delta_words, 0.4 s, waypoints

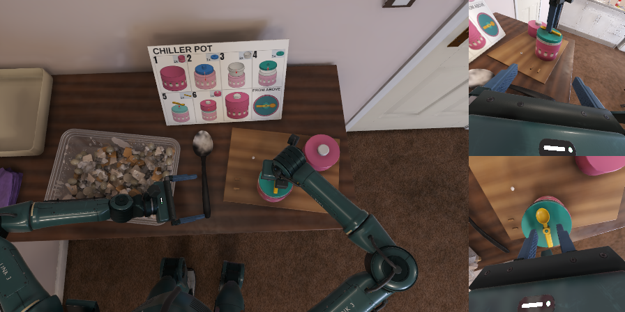R 129 905 176, 0 100 0, 99 0 -11, 38. L -116 899 119, 90 39 20, 22 1 -98, 110. Base. Camera 1904, 0 97 26, 100 0 0

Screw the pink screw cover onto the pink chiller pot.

R right 54 up 26 away 36 ccw 17 open 21 L right 0 B500500500
